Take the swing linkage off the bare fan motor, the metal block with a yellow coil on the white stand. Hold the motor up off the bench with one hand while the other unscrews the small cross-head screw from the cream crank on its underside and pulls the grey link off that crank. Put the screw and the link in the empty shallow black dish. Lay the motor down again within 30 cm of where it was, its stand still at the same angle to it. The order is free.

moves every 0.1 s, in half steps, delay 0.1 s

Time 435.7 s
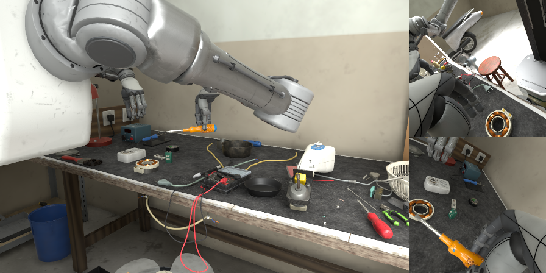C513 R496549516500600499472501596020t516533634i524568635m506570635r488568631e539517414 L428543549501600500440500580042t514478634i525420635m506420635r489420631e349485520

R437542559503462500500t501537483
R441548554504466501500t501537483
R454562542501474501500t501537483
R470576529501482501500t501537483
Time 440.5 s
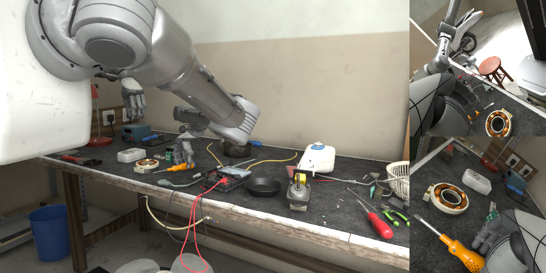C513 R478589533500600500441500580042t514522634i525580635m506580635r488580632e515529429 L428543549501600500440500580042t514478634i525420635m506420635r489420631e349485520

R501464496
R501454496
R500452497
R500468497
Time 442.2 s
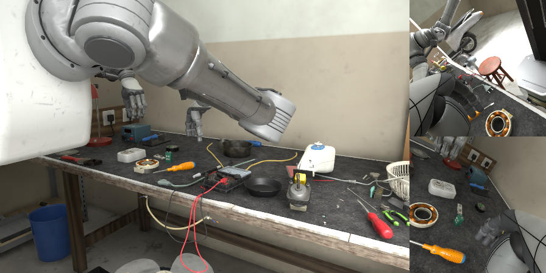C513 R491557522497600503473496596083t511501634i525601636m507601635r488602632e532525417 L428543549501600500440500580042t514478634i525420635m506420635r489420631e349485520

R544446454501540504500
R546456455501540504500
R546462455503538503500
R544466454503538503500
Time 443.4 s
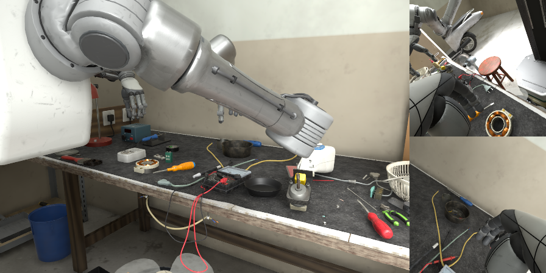C513 R518535496496599513555491583084t510501634i525601636m507601635r488602632e544527397 L428543548501600500440500580042t514478634i525420635m506420635r489420631e349485520

R544484454501538501500
R546488455500540503500
R546488455500540503500
R543490455501540504500e510492485
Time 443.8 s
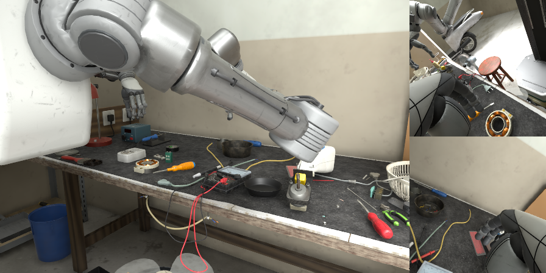C513 R527532487498599516576491564084t510501634i525601636m507601635r488602632e545528393 L428543548501600500440500580042t514478634i525420635m506420635r489420631e349485520

R543492455503540503500e524472476
R543492455501540501500e533456474 L509502494
R544494454500538503500e534448472 L519506490
R544496457501538504500e533448471 L538514485
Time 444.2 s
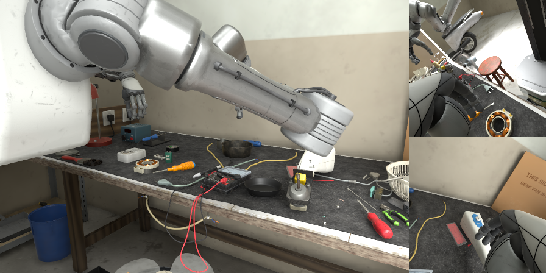C513 R535531479500598518590492543084t510501634i525601636m507601635r488602632e549523388 L429543548501600500440500580042t514478634i525420635m506420635r489420631e349485520

R544500457501538504500e530450468 L554520481
R544500454501540504500e524450473 L568526478
R544500454503540503500e523448472 L575530477
R543502455503540503500e523442472 L578532471
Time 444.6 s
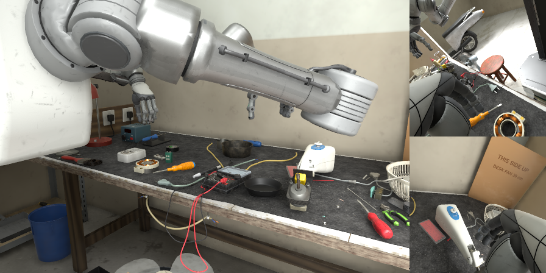C513 R546531470503598520599495513084t510501634i525601636m507601635r488602632e555513381 L441548545500600500440500580042t514478634i525420635m506420635r489420631e357488521

R543504455501538504500e522440471 L580530473
R543508455501538504500e517444472 L578530474
R543510455503538503500e512454478 L578532474
R542512457503540503500e510458479 L577532473
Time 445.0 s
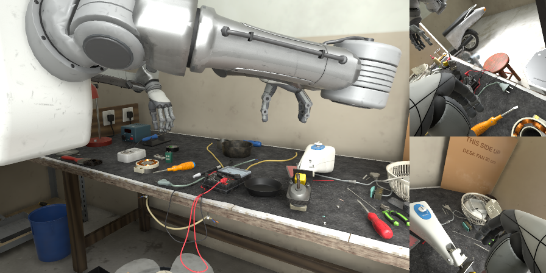C513 R555532461506598520599497486084t510501634i525601636m507601635r488602632e560501375 L457555540500600500440500580042t514478634i525420635m506420635r489420631e370493522

R540514458501538504500e507464482 L577532473
R534520464500532503500e506472483 L571528476
R526524472501524501500e503478492 L563524478
R516526482500516500500e503484494 L545518484
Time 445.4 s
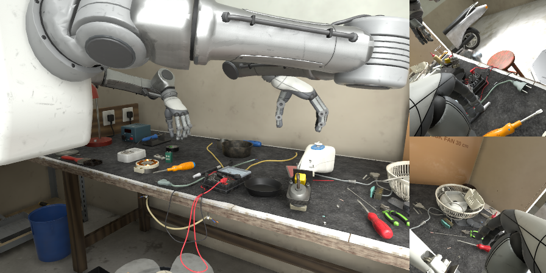C513 R562536454509598520593499464084t510501634i525601636m507601635r488602632e562494369 L471561535500600500440500580042t514478634i525420635m506420635r489420631e385498519

R507520490500508500500e501490499 L528510489
R500510494500504500500 L511504494
L501500499
hold
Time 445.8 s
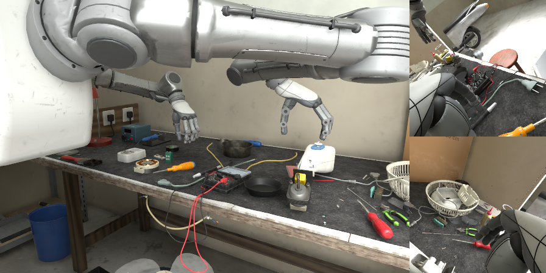C513 R565540451510597520590500456084t510501634i525601636m507601635r488602632e562491368 L479564533500600500440500580042t514478634i525420635m506420635r489420631e392500518

hold
R497498500
hold
R496498501 L496498499
R494498503 L494498500
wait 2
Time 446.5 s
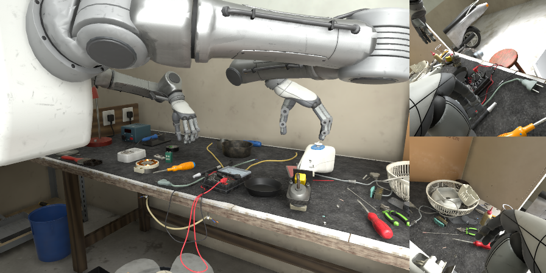C513 R565540451510598520590500456084t510501634i525601636m507601635r488602632e562492368 L479564533501600500440500580042t514478634i525420635m506420635r489420631e392500518

hold
R501504504t500502500i500499500m500498500r500499500 L499502499
R506512511t501505500i500495500m500495500r500496500 L499508499
R511526523r500493500 L499518499500502500500
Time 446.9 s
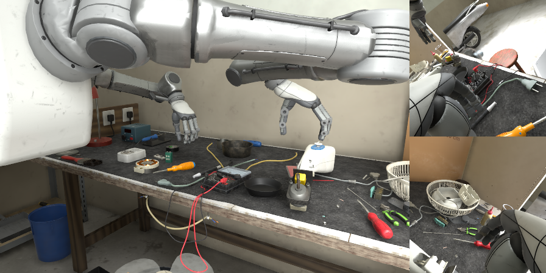C513 R565541452510598520590500456082t511502634i525600636m507600635r488601632e562492369 L478565534501600500440500580042t514478634i525420635m506420635r489420631e392500518

R515536536t501505500i500495500m500495500r500496500 L499526499500504500500
R519544543t501505500i500495500m500495500r500496500 L499532499500504500500
R522548546t500504500i500498500m500499500r500496500 L497534500500504500500
R522550546t501515500i499492500m500496500 L496534499501504499500
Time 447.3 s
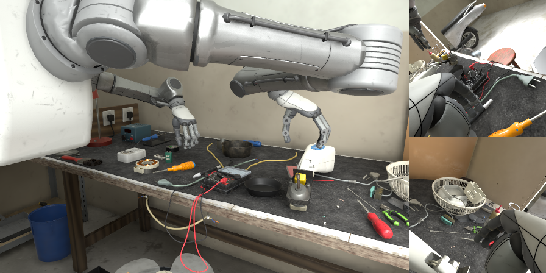C513 R568548459510598519590500456071t512507634i525594636m506594635r488596632e561496374 L479570534500600500442500581042t514478634i525420635m506420635r489420631e394503516

R521550544t500501500i500499500m500499500r500499500 L497536497501504499500
R516550537t500509500i500494500m500496500r500499500e487524538 L499536499500504500500
R514550531t499494500i500502500m500501500 L499536499500506500500
R508552523m500501500 L499532499
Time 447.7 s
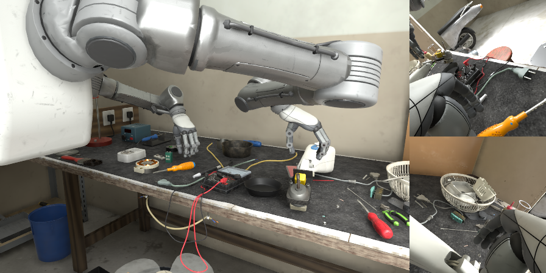C513 R573560468510598519590500456058t513516634i525589636m506591635r488592632e558502382 L479578534501600500445501583042t514478634i525420635m506420635r489420631e397508514

R505552514m500501500 L497530497500504500500
R503546509 L497526497
R503538506 L497520497
R500528506 L497516497
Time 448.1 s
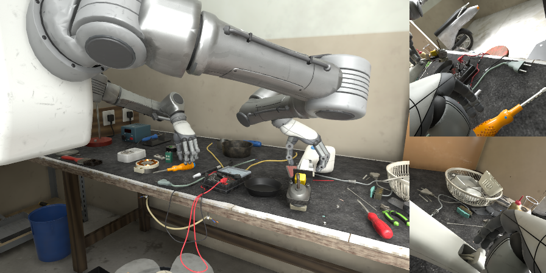C513 R575571472510598519590500456065t512510634i525591636m506592635r488592632e556508385 L479585534501600499447501585042t514478634i525420635m506420635r489420631e401512512

R501520504 L496512499
R500516503 L497512497
R499514501 L499510499
R499510501 L497508497
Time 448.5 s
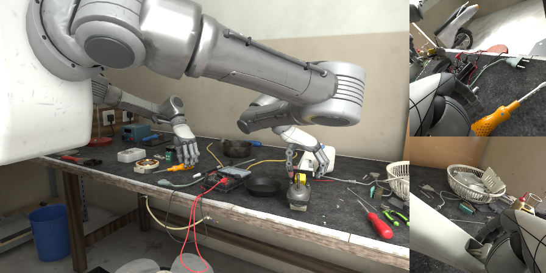C513 R575575473510598520590500456065t512510634i525591636m506592635r488592632e555511387 L479588534501600500447501585042t514478634i525420635m506420635r489420631e402514510

R499506501e498496510 L497504497
Re498496507
R499496499
hold
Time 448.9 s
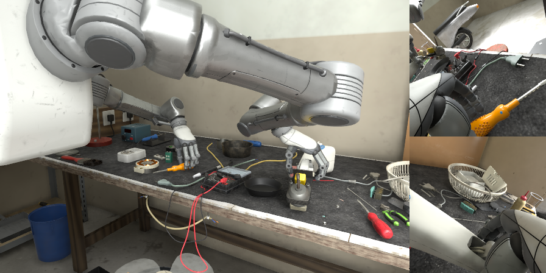C513 R575577473510598520590500456065t512510634i525591636m506592635r488592632e555511387 L479589534501600500447501585042t514478634i525420635m506420635r489420631e403515510

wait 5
L496496496
hold
hold
hold
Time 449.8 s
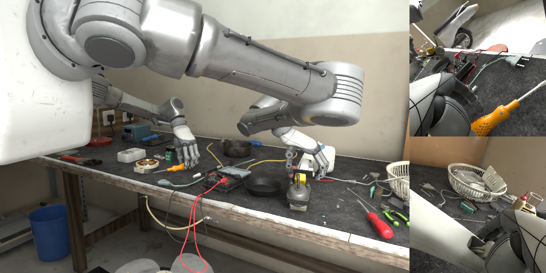C513 R575577473510598520590500456065t512510634i525591636m506592635r488592632e555511387 L479589534501600500447501585042t514478634i525420635m506420635r489420631e403514510

Rt501503500i500497500m500496500r500497500 Lt501497500i500504500m500503500r500504500
Rt501505500i500495500m500495500r500495500 Lt501495500i500505500m500505500r500505500
Rm500495500 Li500505500r500505500
Rt501504500i500495500m500495500r500495500 Lt501496500i500505500m500505500r500505500
Rt501504500i500495500m500495500r500495500 Lt501497500i500505500m500505500r500505500
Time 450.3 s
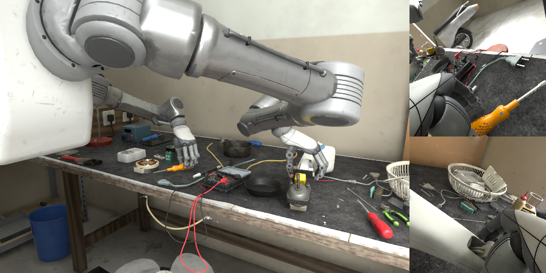C513 R575577473510598520590500456057t513514634i525587636m506587635r488588632e555511387 L479589534501600500447501585033t515474634i525425635m506425635r489424631e403514510

Rt501504500i500495500m500495500r500495500 Lt501497500i500505500m500505500r500505500
Rt501504500i500495500m500495500r500494500 Lt501497500i500505500m500505500r500505500
Rt501504500i500500499m500495500r500494500 Lt501496500i500505500m500502500r500505500
Rt501504500i500501500m500495500r500494499 Lt500501500i500506500m500499500r500505500
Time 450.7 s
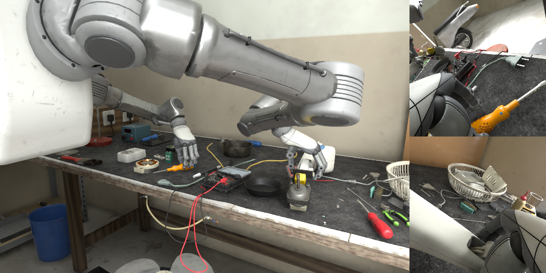C513 R575577473510598520590500456047t513519634i525583636m506581635r488582632e555511387 L479589534501600500447501585025t515471634i525431636m506430635r489431631e403514510

Rt501504500i500501500m500500499r500494500 Lt501493499i500504499m500502499r500505500
Rt501504500m500501499r500494500 Lt502477493i498511496m500507498r500503499
Rt500499500m500499500r500498500 Lt504462485i497517492m500511496r500505498
Rt501513497i499491499m500493499r500501499 Lt505460482i497520491m500511495r500507498
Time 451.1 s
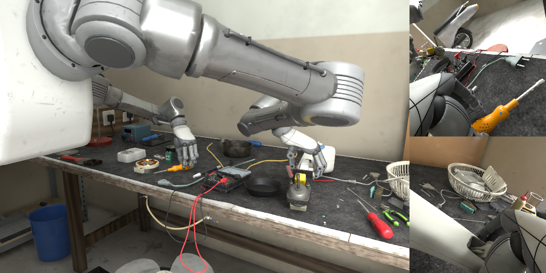C513 R575577473510598520590500456044t514522634i525584636m506580635r488575632e555511387 L479589534501600500447501585023t515471634i525434636m506431635r489434632e403514510

Rt502529492i499483497m500488497 Lt505461483i498522491m500513495r500506498
Rt504539486i498477495m500486496r500497499 Lt504462483i498522491r500506498
Rt504537486r500493499 Lt504462483m499513495r500507497
Rt504538486i498475494m500486496 Lt504461483i495520492
